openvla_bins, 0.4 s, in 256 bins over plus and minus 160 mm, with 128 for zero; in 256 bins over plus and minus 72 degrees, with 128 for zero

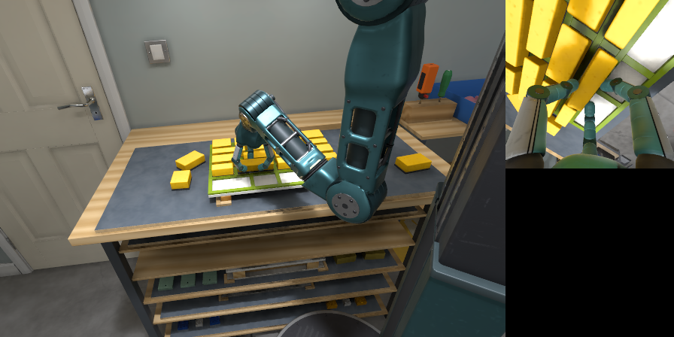R -2 -16 816, -2 70 72, 12 71 -69, 38, tips 0 -28 153, 24 14 152, -23 13 152. Base. Camera 1404, -5 -83 -55

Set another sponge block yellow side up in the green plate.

128 131 128 129 131 125 41 128 128 128 127 128 127 128 128 128 128 128 128
